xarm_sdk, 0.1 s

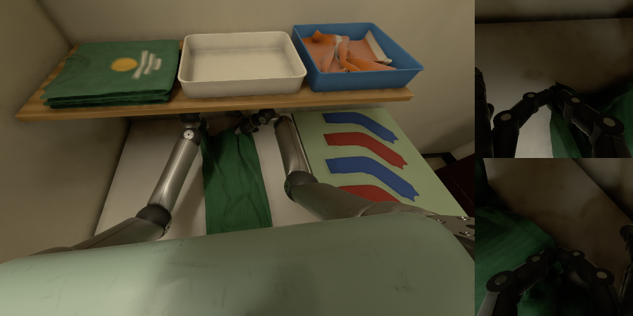R 706 -59 786, 39 54 -74, 84 -54 5, 0, tips 0 -5 144, 23 77 145, 0 7 148, -23 89 140. L 688 116 841, 54 2 -84, -10 -99 -9, 0, tips 0 10 146, 23 -84 143, 0 -7 148, -23 -77 145. Base. Head -6 59. Camera 123 -8 1458, 51 -6 -86, -11 -99 0
right.set_servo_cartesian([705.6, -59.1, 785.8, 175.9, -41.8, 60.1])
right.set_gripper_position(0)
right.move_thumb(0.0, -5.1, 143.9)
right.move_index(23.0, 77.2, 145.0)
right.move_middle(0.0, 6.7, 147.8)
right.move_ring(-23.0, 88.9, 140.1)
left.set_servo_cartesian([687.8, 115.6, 840.8, -173.6, -32.2, -9.5])
left.set_gripper_position(0)
left.move_thumb(0.0, 9.9, 145.6)
left.move_index(23.0, -84.1, 143.1)
left.move_middle(0.0, -6.8, 147.8)
left.move_ring(-23.0, -77.2, 145.0)
base.move(0.0, 0.0, 0.0)
head.move(-6.3, 58.8)

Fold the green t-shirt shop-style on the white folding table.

right.set_servo_cartesian([705.6, -59.3, 785.8, 175.8, -41.8, 60.1])
right.move_thumb(0.0, 25.4, 122.7)
right.move_index(23.0, 78.1, 144.8)
right.move_middle(0.0, -41.5, 106.6)
right.move_ring(-23.0, 89.1, 140.1)
left.set_servo_cartesian([681.0, 135.4, 837.8, -173.6, -32.2, -10.3])
left.move_thumb(0.0, -25.3, 121.9)
left.move_index(23.0, -88.3, 140.0)
left.move_middle(0.0, 41.3, 106.9)
left.move_ring(-23.0, -77.3, 144.9)
